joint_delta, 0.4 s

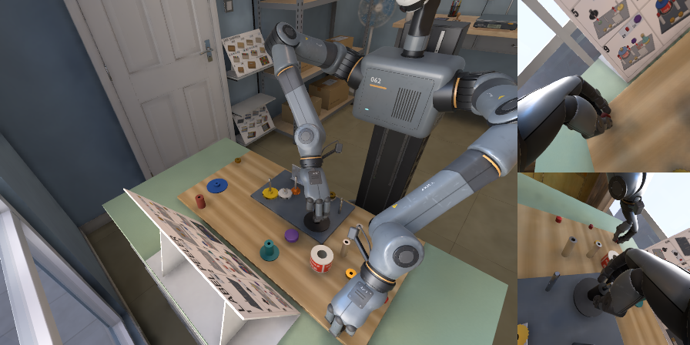R joints 111 49 -122 112 59 -18 63, 569 22 76, 2 2 -100, 67 74 3, 24, tips 17 26 123, 25 67 124, 6 67 124, -13 41 58. L joints 97 47 -123 72 90 -23 47, 764 224 31, 0 1 -100, -99 12 0, 6, tips 17 -37 123, 25 -58 124, 6 -59 124, -14 -42 56. Torso joints 605. Base. Camera 1032 287 662, -52 -57 -64, -70 71 -6

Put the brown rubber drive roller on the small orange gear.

R600519462513674517390516t500492501i501508500m500508500r500499508 L566535498598438459593494t503479491i499512495m500511495r500501501
